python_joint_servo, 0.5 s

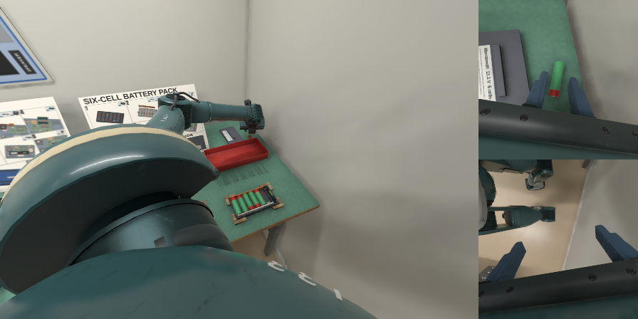R joints -8 147 34 143 -31 48 -46, 242 -137 232, -2 18 -98, 99 17 1, 110. L joints 73 66 -89 72 -136 59 80, 555 608 48, 38 55 -74, 82 -57 0, 32. Torso joints 355. Base. Head 53 42. Camera 80 67 489, 44 59 -67, 80 -60 0
right.servo_j([-0.140, 2.564, 0.587, 2.500, -0.539, 0.846, -0.799])
right.gripper.move(0.110)
left.servo_j([1.269, 1.153, -1.554, 1.258, -2.367, 1.030, 1.389])
left.gripper.move(0.032)
torso.move(0.355)
base.move(0.000, 0.000, 0.000)
head.move(0.926, 0.738)

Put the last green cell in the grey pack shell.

left.servo_j([1.221, 1.090, -1.556, 1.122, -2.359, 0.944, 1.372])
head.move(0.924, 0.738)
